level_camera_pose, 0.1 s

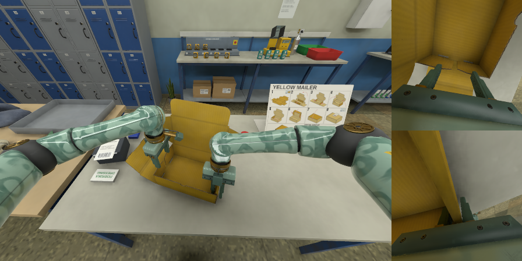R 81 514 207, -2 93 -37, 96 -9 -28, 19. L -140 454 329, 1 100 2, -31 2 -95, 70. Base. Head 5 43. Camera 1323, 0 67 74, 100 0 0
R520629302498593463596491472019 L465613332501600502469502405070 B500500500 E500500

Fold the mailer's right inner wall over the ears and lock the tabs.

R520629302498593463596491472002 L465617332500600500469500405071
